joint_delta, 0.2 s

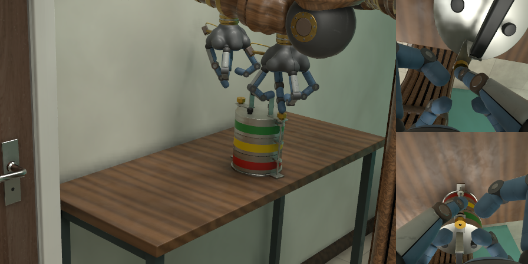R joints 52 87 -90 108 87 -91 -157, 656 -256 222, -1 0 -100, -84 -54 1, 14, tips 0 0 179, 35 0 132, 0 34 132, -34 0 132. L joints -1 99 -102 113 94 -76 -105, 416 -194 207, 0 0 -100, 80 -60 0, 11, tips 0 -4 177, 34 0 132, 0 -35 132, -34 0 132. Torso joints 409. Camera -506 1327 711, 59 -74 -32, -77 -63 4

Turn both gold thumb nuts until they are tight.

R500500500499500500500501t500500501i500501500m500501500r500500500 L499490498499489499268517t500518508i500501500m500500501r500500500
